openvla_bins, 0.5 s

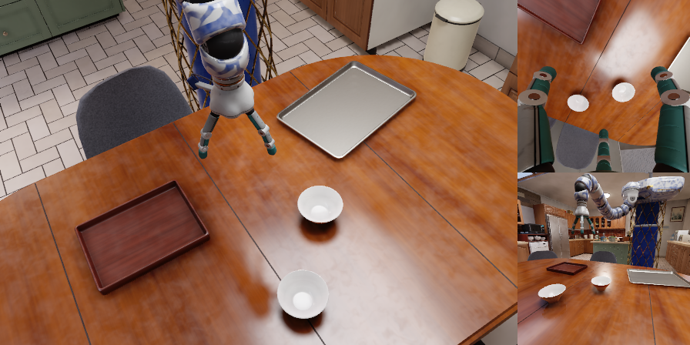R -45 -76 971, 7 63 77, 86 -43 27, 142, tips 0 -82 147, 71 41 147, -71 41 147. Camera 1027, -7 -63 -77

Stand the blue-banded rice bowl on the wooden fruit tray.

135 135 128 120 109 120 217 128 139 128 118 123 128 138 123 128
